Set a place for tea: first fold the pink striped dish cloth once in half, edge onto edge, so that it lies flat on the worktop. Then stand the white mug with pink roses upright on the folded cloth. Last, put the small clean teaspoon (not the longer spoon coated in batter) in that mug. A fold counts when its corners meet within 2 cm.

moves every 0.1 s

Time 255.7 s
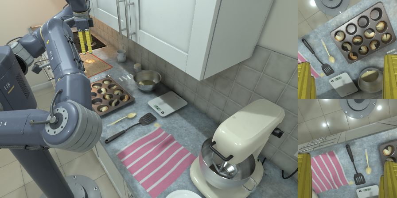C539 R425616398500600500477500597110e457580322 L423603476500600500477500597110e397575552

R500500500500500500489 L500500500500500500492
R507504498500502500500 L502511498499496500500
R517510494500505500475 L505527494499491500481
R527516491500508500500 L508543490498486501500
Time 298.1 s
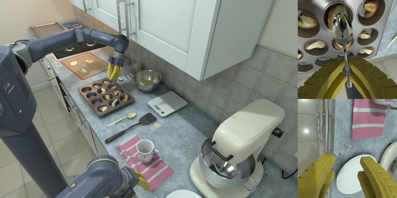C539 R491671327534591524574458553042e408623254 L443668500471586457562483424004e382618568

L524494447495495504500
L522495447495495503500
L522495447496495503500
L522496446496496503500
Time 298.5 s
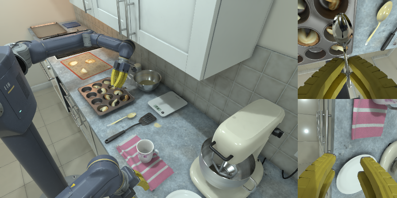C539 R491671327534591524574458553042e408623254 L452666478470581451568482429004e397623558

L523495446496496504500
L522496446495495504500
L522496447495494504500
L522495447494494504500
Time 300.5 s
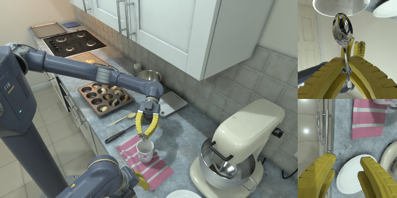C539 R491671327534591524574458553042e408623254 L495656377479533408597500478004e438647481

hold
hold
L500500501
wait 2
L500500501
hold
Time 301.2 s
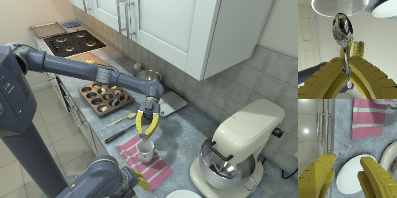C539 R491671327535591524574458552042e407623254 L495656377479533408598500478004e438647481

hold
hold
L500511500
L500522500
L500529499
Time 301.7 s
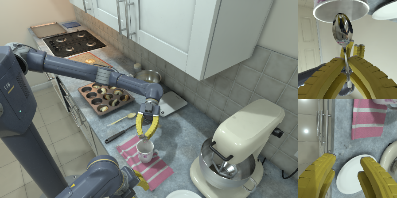C539 R491671327535591524574458552042e407623254 L495660377479533408598500478004e437649481

L500527499
L500527499
L500527500
L500523500
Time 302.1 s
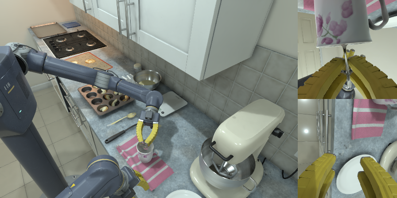C539 R491671327534591524574458552042e408623254 L495671377479533408598500478004e435654479

L500518500
L500509499
hold
L500500500
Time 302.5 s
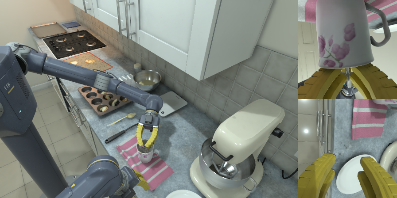C539 R491671327535591524574458552042e408623254 L495676377479533408598500478004e435656478

hold
L500500501500500500512
hold
L500500500
hold
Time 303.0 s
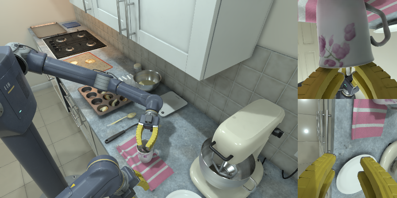C539 R491671327535591524574458552042e408623254 L495676377479533408598500478019e435656478

hold
hold
L500499502
L502492510
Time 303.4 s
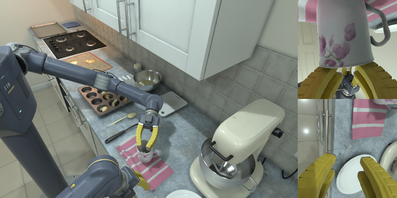C539 R491671327535591524574458552042e407623254 L495676378479533408598500478020e435656478

L505484520
L507477527e502491517
L506474529500500500510
L506469531
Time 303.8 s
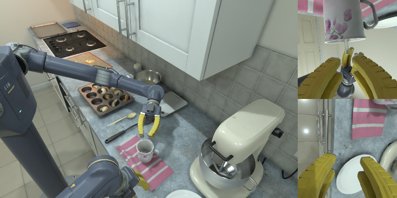C539 R491671327535591524574458552042e407623254 L498666388480533408598500478020e435653485

L507463533500500500522
L508458534
L508457533499501501518
L507461530
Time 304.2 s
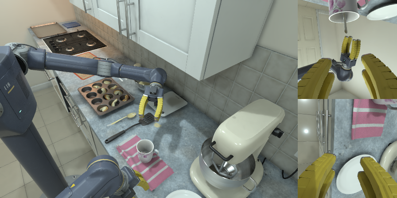C539 R491671327535591524574458552042e407623254 L501649402479532408598500478051e437643494

L505468524
L503481514500500500500
L501493505
hold
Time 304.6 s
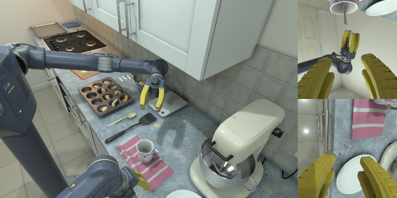C539 R491671327534591524574458552042e407623254 L502643407479532408598500478051e437637498

L500501500
hold
hold
hold
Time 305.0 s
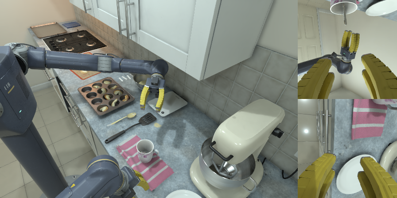C539 R491671327534591524574458552042e408623254 L502643407479532408598500478051e437638498

hold
hold
hold
hold
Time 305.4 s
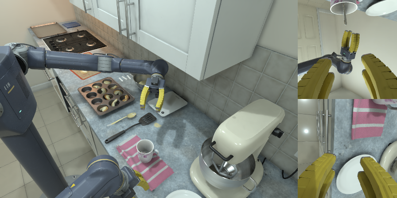C539 R491671327535591524574458552042e408623254 L502643407479532408598500478051e437638498

done
